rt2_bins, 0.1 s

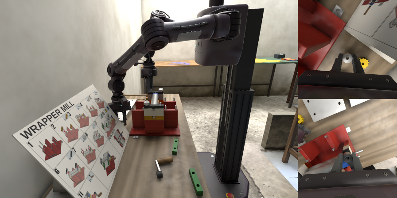R 409 55 178, 0 0 -100, -34 -94 0, 25. L 556 210 30, -5 9 -99, 87 49 0, 27. Base. Camera 338 960 440, 8 -94 -34, -100 -7 -4

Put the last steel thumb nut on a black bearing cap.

0 128 128 128 128 128 128 225 128 126 139 128 128 128 227 128 128 128
